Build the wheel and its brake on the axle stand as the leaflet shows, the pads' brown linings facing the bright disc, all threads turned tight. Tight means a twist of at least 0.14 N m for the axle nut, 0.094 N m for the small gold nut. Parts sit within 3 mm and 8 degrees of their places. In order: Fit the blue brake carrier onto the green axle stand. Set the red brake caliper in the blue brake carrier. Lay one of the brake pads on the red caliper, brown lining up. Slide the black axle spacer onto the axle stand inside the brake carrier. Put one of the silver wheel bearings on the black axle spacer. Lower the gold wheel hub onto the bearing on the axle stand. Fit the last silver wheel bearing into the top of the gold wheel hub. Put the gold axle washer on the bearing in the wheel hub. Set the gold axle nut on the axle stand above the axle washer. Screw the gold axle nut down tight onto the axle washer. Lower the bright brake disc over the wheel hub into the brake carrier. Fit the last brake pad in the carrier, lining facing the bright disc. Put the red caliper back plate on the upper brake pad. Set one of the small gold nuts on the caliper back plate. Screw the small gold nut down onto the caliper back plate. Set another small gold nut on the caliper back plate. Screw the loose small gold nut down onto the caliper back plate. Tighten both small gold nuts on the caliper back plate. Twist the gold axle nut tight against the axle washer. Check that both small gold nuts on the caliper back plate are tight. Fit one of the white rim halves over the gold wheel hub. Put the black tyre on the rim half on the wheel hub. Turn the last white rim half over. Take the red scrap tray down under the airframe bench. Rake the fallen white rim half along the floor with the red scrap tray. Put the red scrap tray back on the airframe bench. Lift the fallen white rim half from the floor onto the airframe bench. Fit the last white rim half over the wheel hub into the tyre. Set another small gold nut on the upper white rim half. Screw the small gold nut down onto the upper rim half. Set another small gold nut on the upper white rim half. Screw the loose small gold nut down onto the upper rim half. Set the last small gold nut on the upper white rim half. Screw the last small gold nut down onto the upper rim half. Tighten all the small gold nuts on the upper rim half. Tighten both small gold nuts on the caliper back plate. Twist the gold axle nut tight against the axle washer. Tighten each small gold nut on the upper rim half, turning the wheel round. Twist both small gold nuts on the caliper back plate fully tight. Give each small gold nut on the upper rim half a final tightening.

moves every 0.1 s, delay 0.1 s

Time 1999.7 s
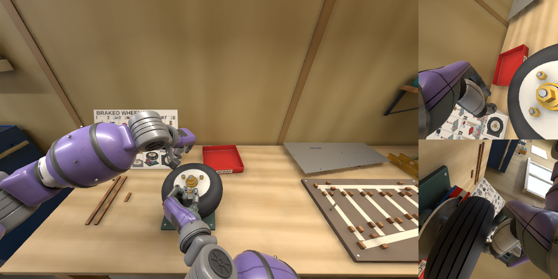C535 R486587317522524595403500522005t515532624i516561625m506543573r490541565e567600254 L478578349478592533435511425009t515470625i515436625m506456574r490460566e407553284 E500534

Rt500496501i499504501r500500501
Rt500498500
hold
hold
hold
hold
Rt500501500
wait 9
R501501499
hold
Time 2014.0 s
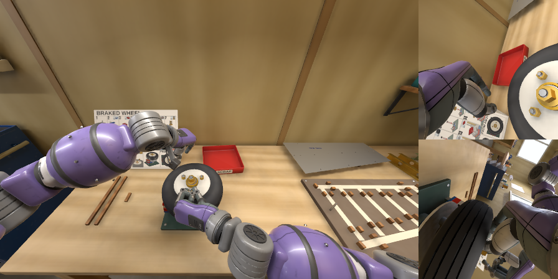C535 R487588316486524596401499485003t514533625i516557626m506545563r490542556e590584263 L478578349478592533435511425009t515470625i515436625m506456574r490460566e407553284 E500534

hold
Rt501508498i501494498
Rt499500500i500499500r500499500
Rt500499500i500501500
Rt500499500i500501500
Rt500498500i500502500
Rt500498500i499503500
Rt500497499i499506499m500498503r500499504
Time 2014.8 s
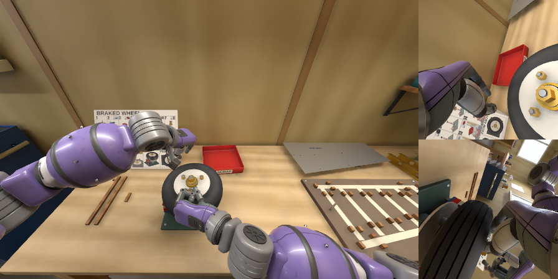C535 R487588316486524596401499485007t514530625i516559626m506545563r490542556e590584263 L478578349478592533435511425009t515470625i515436625m506456574r490460566e407553284 E500534

Rt501500499i500504499m500498505r500499505
Ri500502500m500499507r500499505
Rr500499505
Rt500501500r500499505
Rm500500502
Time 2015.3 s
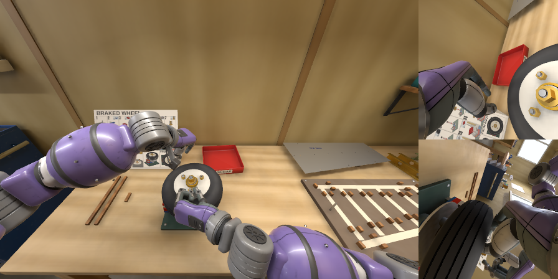C535 R487588316486524596401499485009t515529624i515564626m506543570r490541562e590584263 L478578349478592533435511425009t515470625i515436625m506456574r490460566e407553284 E500534

R500499500m500500502
Rm500500502
Rm500500502
Rm500500502
Rm500501502
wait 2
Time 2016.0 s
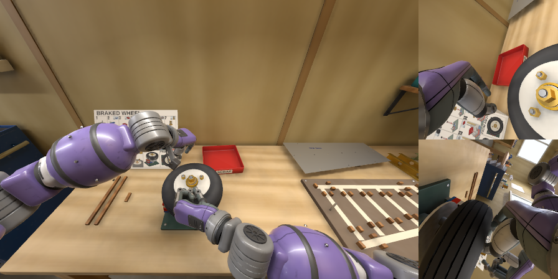C535 R487587316486524596401499485008t515530624i515564626m507543574r490540566e590584263 L478578349478592533435511425009t515470625i515436625m506456574r490460566e407553284 E500534

R501500501500496503500
R503501501499492505500
R504501502499486504500
R504500502500482501500
R504500502500483500500
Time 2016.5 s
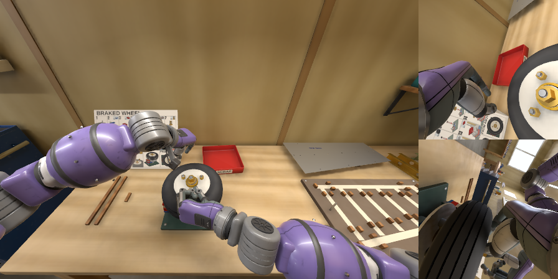C535 R487588317471524593404495471009t515530624i515563626m507544574r490540566e595581263 L478578349478592533435511425009t515470625i515436625m506456574r490460566e407553284 E500534

R503500501499487500500
R501500501500492500500
R500500500500497500500
hold
hold
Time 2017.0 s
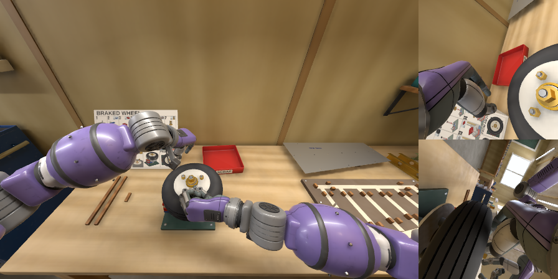C535 R487588317456524587410495456009t515530624i515563626m507544574r490540566e601570267 L478578349478592533435511425009t515470625i515436625m506456574r490460566e407553284 E500534

hold
R500500499
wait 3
Rt500505500i500494500
hold
Rt500505500i501494500
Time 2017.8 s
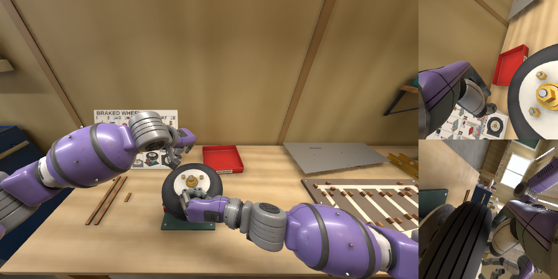C535 R487588316457524587410495457005t515532624i515561626m507544574r490540566e601570267 L478578349478592533435511425009t515470625i515436625m506456574r490460566e407553284 E500534

Rt500501500
Rt501504498i501494498m500500499
Rt501509497i501490496m500500497r500500497
Rt501511497i502490496
Rm500500497r500500497
R500500499m500500497r500500497
Ri501490497m500500497
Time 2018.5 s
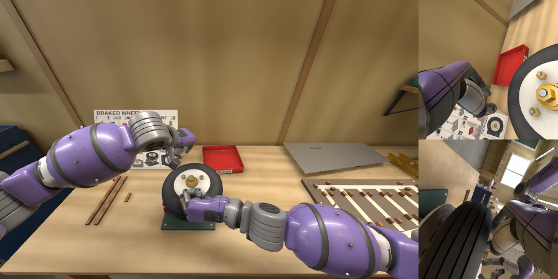C535 R487588316457524587410495457001t515534624i517558625m507544571r490540563e601570267 L478578349478592533435511425009t515470625i515436625m506456574r490460566e407553284 E500534

Rm500500497r500500497
R500500500500501500500t502515495i502484494m500500497r500501497
R499500500500503500500t502520492i503480491m500500497
R499500499500505500500t503521492i504479491m500500497r500501498
R499500499500508500500t503522492m500500497r500501498
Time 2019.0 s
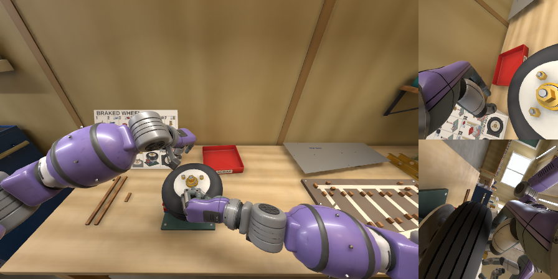C535 R487588316458524588409495458001t515535624i516557625m507544567r490541558e601572266 L478578349478592533435511425009t515470625i515436625m506456574r490460566e407553284 E500534

R499500499500510500500
R498500499500511500500m500501498r500501499
R499500499500509500500
R499500499500506500500
R500500500500504500500
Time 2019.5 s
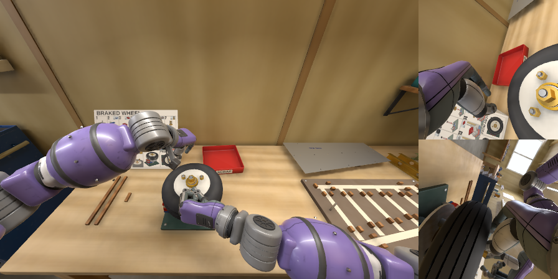C535 R487588316472524593404495473001t515535624i516557625m507545563r490543556e596580263 L478578349478592533435511425009t515470625i515436625m506456574r490460566e407553284 E500534

hold
hold
R500500499500502500500
R499500499500503500500
R499500499500505500500
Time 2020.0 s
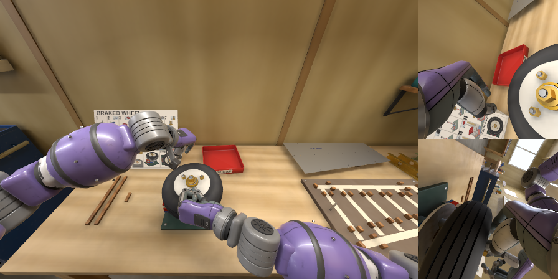C535 R487588316476524594403494477001t515535624i516557625m507545563r490543556e594582262 L478578349478592533435511425009t515470625i515436625m506456574r490460566e407553284 E500534

R499500499500508500500
R498500499500509500500
R498500499500508500500
R499500499500507500500
R500500500500505500500
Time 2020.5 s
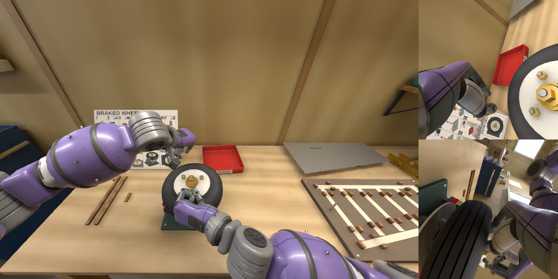C535 R487588316488525596401494489002t515534624i516557625m507545563r490543556e588588260 L478578349478592533435511425009t515470625i515436625m506456574r490460566e407553284 E500534

hold
hold
hold
R500500499500502500500
R500500499500504500500
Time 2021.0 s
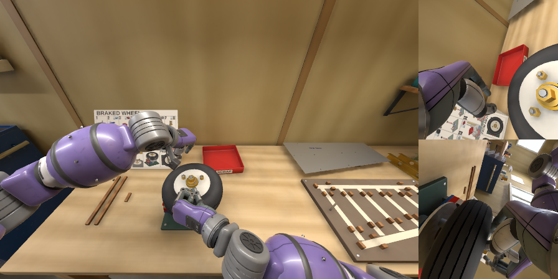C535 R487588316492525597400494493002t515535624i516557625m507545563r490543556e586590259 L478578349478592533435511425009t515470625i515436625m506456574r490460566e407553284 E500534

R499500499500507500500
R498500499500510500500
R498500499500511500500
R499500499500510500500
R499500500500508500500
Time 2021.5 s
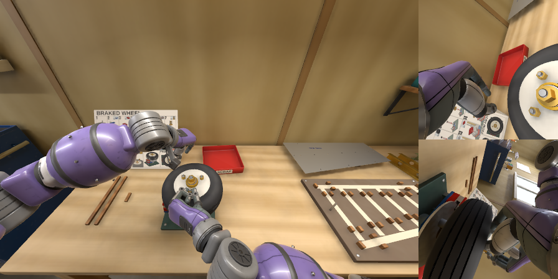C535 R487588316506525597400494508002t515534624i516557625m507545563r490543556e579595257 L478578349478592533435511425009t515470625i515436625m506456574r490460566e407553284 E500534

R499500500500506500500
R500500499
Rt504523491i503480492
hold
hold
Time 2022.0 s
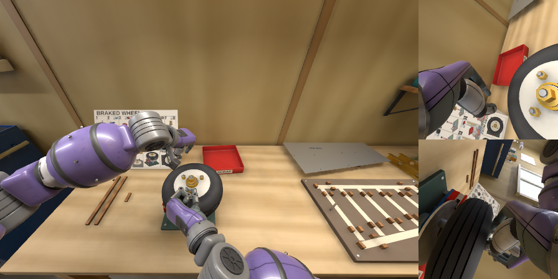C535 R486588316512525596401494514002t515535624i516557625m507545563r490543556e574598255 L478578349478592533435511425009t515470625i515436625m506456574r490460566e407553284 E500534

R500500500500502500500t505523491i504479491
R500500500500504500500
R499500500500506499500
R499500500500507499500
R499500500500509500500
